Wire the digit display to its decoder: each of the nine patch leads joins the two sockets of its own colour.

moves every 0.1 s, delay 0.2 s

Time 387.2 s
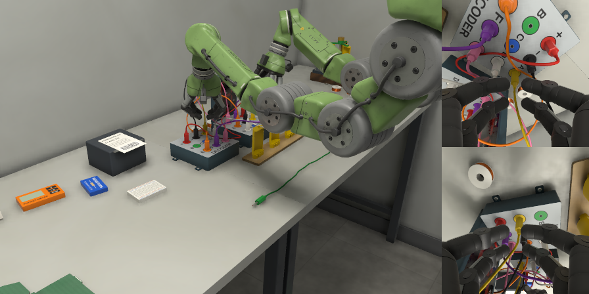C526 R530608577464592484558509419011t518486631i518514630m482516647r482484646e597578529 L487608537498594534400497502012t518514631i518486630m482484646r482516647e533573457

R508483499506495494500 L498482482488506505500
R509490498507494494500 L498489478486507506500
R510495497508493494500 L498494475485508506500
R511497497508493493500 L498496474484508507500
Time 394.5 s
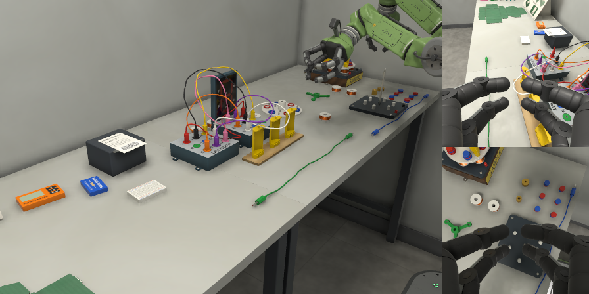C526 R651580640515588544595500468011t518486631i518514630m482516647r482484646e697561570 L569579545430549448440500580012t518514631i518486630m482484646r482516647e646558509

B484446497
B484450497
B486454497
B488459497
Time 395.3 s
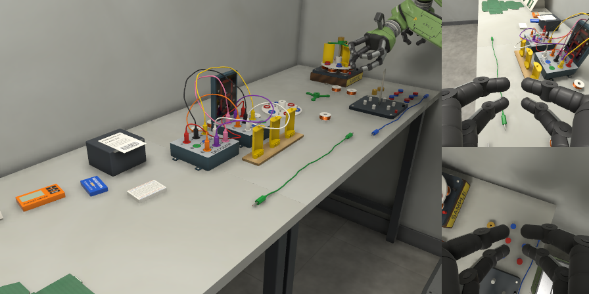C526 R689580664516588544594500467011t518486631i518514630m482516647r482484646e730561591 L606579570429548449442500581012t518514631i518486630m482484646r482516647e679559531

B496486499
B498493499
hold
hold
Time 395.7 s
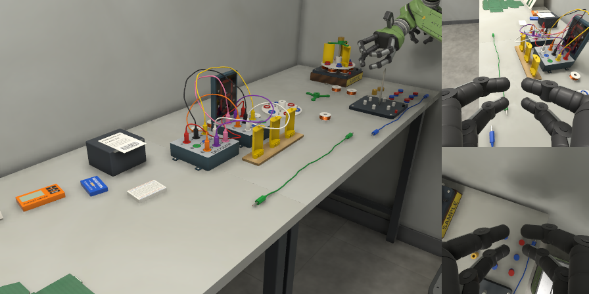C526 R698580669516588544594500466011t518486631i518514630m482516647r482484646e739561597 L614579576429548449442500581012t518514631i518486630m482484646r482516647e687559536

hold
hold
hold
R505507496503500499500 L505504497502500497500
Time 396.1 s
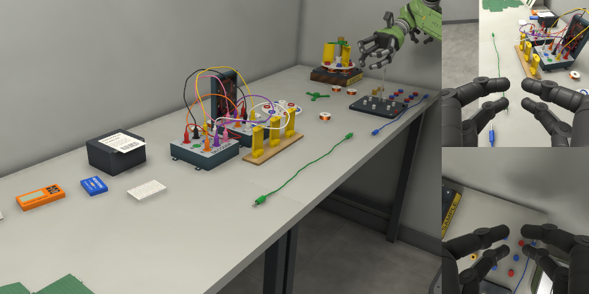C526 R697580669516588544594499466011t518486631i518514630m482516647r482484646e739561597 L613579575429549449442500581012t518514631i518486630m482484646r482516647e687559536

R506516492506500498500 L507510493505500493500
R508524487508500497500 L509515488508500489500
R510530484510500497500 L511519485510500487500
R512533484511501497500 L512521485511500486500
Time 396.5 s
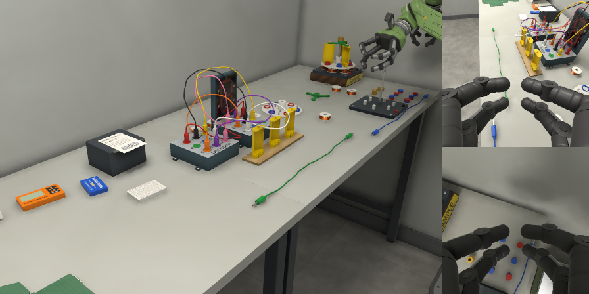C526 R699584668518586548594500466011t518486631i518514630m482516647r482484646e741565594 L615581575431554451442500581012t518514631i518486630m482484646r482516647e688559534

R512534484512501496500 L512521486511500485500
R511534486511500496500 L511520487510499485500
R510534487510500496500 L510519488509499486500
R508533489510501497500 L507515491509500488500
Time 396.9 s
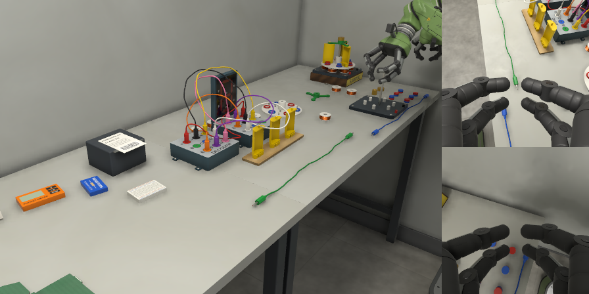C526 R704597662522576561594500465011t518486631i518514630m482516647r482484646e749578584 L620591569444574461442499582012t518514631i518486630m482484646r482516647e689561526

R506531492509501497500 L505511493508500489500
R503518495505500498500 L503505495505500493500
hold
R501500499
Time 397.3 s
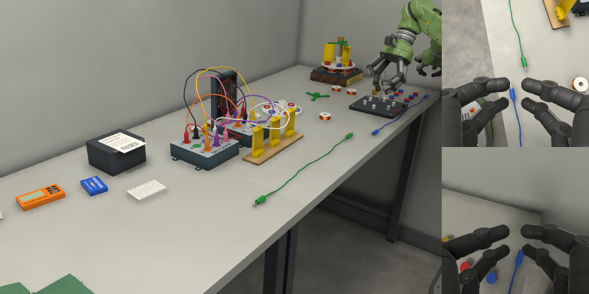C526 R707611657526565571594500465011t518486631i518514630m482516647r482484646e757587577 L624598565460587471442500581012t518514631i518486630m482484646r482516647e688565520

R501500500
hold
hold
hold
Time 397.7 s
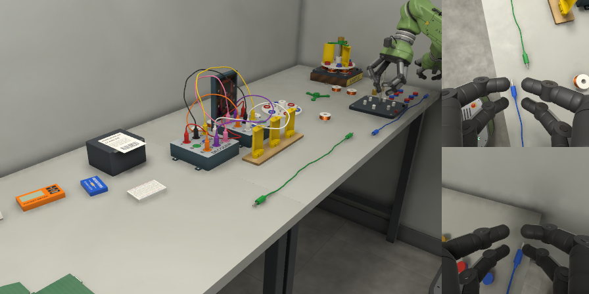C526 R707613657527564572594500465011t518486631i518514630m482516647r482484646e758587577 L624599565462588473442500581012t518514631i518486630m482484646r482516647e688565520

R500500500 L500500500
hold
hold
hold
R500505497
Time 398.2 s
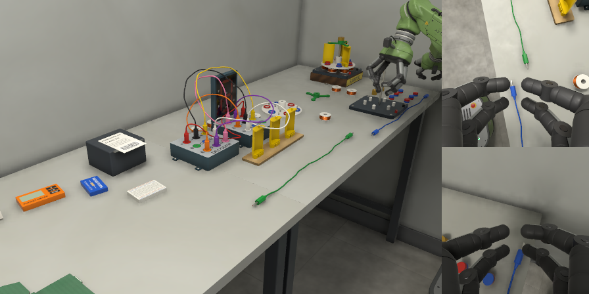C526 R707613657527565572594500465011t518486631i518514630m482516647r482484646e757587577 L624599565462588473442500581012t518514631i518486630m482484646r482516647e688565520

R499512495
R498521493
R498527492
R498527492
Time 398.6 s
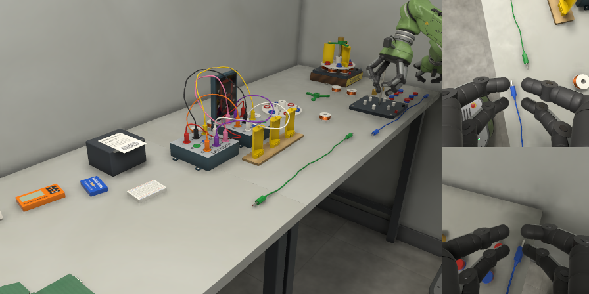C526 R706619656527565572594500465011t518486631i518514630m482516647r482484646e758589577 L624599565462588473442500581012t518514631i518486630m482484646r482516647e688565520

R498523493
R499519495
R499515496
R500508497
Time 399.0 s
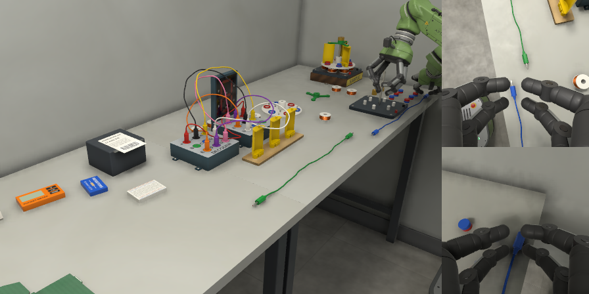C526 R705629653527564572594500465011t518486631i518514630m482516647r482484646e759592576 L624599565462588473442500581012t518514631i518486630m482484646r482516647e688565520

hold
hold
hold
Rr500518492
Rm500480492
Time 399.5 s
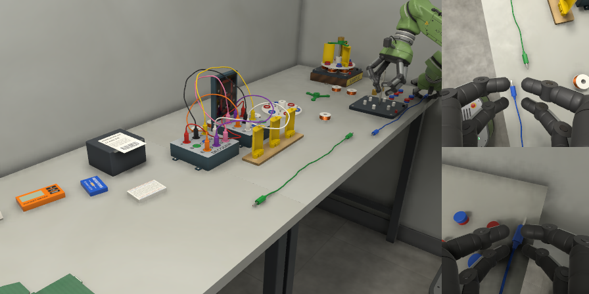C526 R705631652527564572594500465011t518486631i518514630m482516646r482484646e759592576 L624599565462588473442500581012t518514631i518486630m482484646r482516647e688565520

Rm500477489r500515494
Rm500478488
R500499500501500500500m500484492
Rm500481489
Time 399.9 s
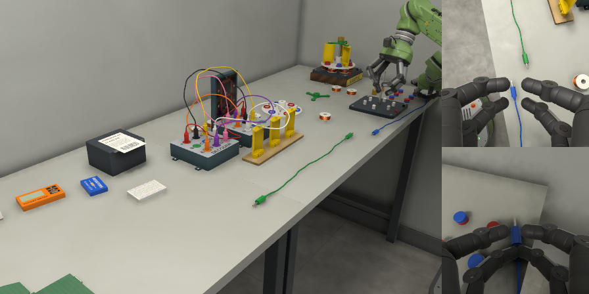C526 R705631652527565572594500465012t518486631i518514630m482508644r482496641e759592576 L624599565462588473442500581012t518514631i518486630m482484646r482516647e688565520

Rm500480489
hold
hold
R501492500497500501500
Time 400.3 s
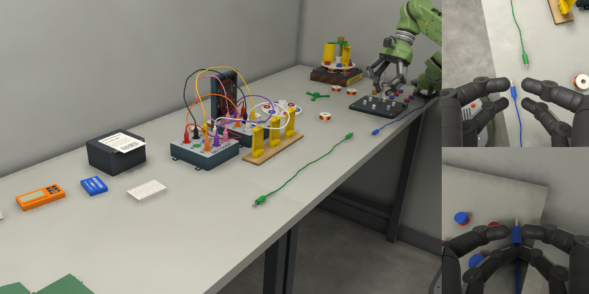C526 R705631653527564572594500465012t518486631i518514630m482507644r482496642e759592576 L624599565462588473442500581012t518514631i518486630m482484646r482516647e688565520

R501483500493500502500 L500500499499500501500e499505501
R498477497490500504500 L500503499497500504500e501511502
R494474494487500505500 L501506499495500507500
R491474491485500505500 L501508500493500510500e505514503
